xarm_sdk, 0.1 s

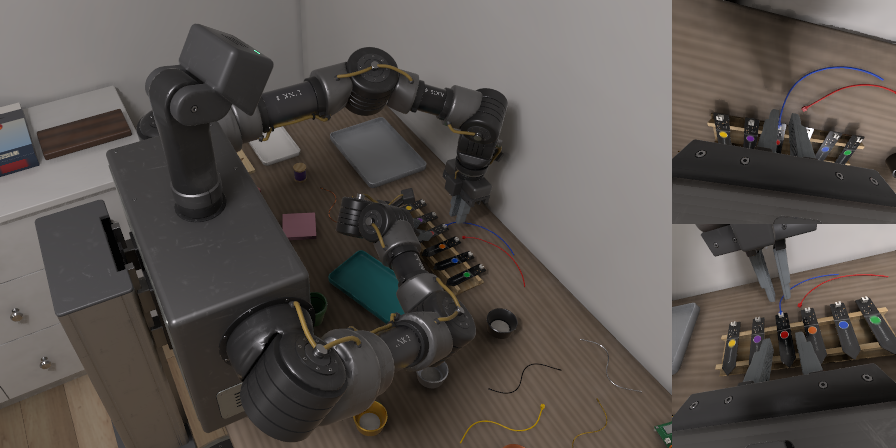R 534 162 48, 80 7 -59, 8 -100 0, 33. L 635 166 47, -10 -1 -100, -1 -100 1, 16. Base. Camera -58 -651 1075, 30 63 -71, 90 -44 -1
right.set_servo_cartesian([534.3, 162.1, 48.0, 179.9, -53.7, 4.8])
right.set_gripper_position(253)
left.set_servo_cartesian([634.8, 166.1, 47.3, 179.5, 5.5, -0.5])
left.set_gripper_position(122)
base.move(0.0, 0.0, 0.0)

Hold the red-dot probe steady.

right.set_servo_cartesian([534.3, 162.0, 48.1, 179.9, -53.7, 4.8])
left.set_servo_cartesian([633.7, 170.3, 48.1, 179.8, 5.9, 4.6])
